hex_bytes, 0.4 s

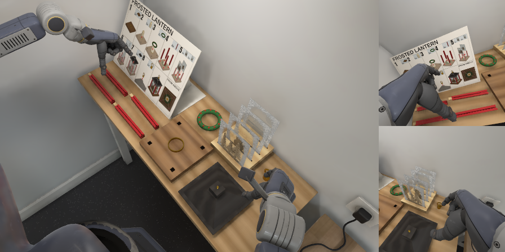R 181 687 274, -28 90 33, 76 -1 65, 46, tips 15 5 125, 15 88 125, 6 44 75, -10 40 66, -22 39 60. L -236 658 691, 20 97 -17, -65 0 -76, 72, tips 15 12 123, 16 -106 124, 6 -43 74, -10 -40 66, -21 -39 60. Base. Camera 900, 1 83 55, 100 -1 0

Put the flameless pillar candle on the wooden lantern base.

59299E95960886BBE68578008008008008008008008008008008008008008008008018057FE80080080040F800800800800800800800800800800800800800800800800800800
